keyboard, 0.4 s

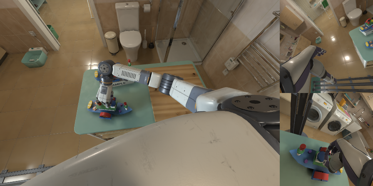R -177 592 272, 0 100 0, -28 0 -96, 0, tips 17 40 106, 20 51 107, 7 44 68, -10 41 60, -22 40 54. L -578 175 1, 0 100 0, 39 0 -92, 96, tips 15 12 123, 21 -106 124, 4 -106 125, -13 -107 122, -28 -104 102. Base. Head -23 60. Camera 706, 0 87 50, 100 0 0

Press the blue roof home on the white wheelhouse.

R> f16 index 1 -1 0
